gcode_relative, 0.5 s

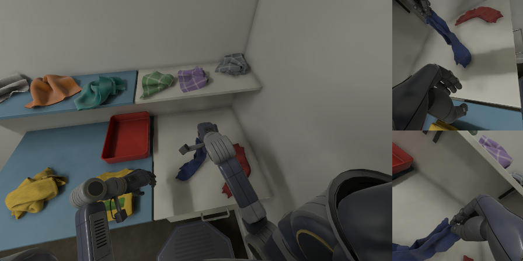R 474 -107 950, 25 0 -97, 97 0 25, 0, tips 15 43 125, 22 53 126, 2 49 126, -12 47 121, -27 49 109. L 330 152 852, 1 -2 -100, -57 82 -2, 31, tips 15 -24 124, 21 -70 125, 4 -70 125, -12 -71 122, -28 -73 109. Base. Head -10 52. Camera 111 -18 1490, 60 -10 -79, -17 -98 0

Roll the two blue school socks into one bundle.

T1 G91 G1 X32.2 Y-16.7 Z-39.7 A0.2 B3.0 C-0.4 S0.0
T2 G91 G1 X0.0 Y0.0 Z0.0 A0.0 B0.0 C0.0 S31.3
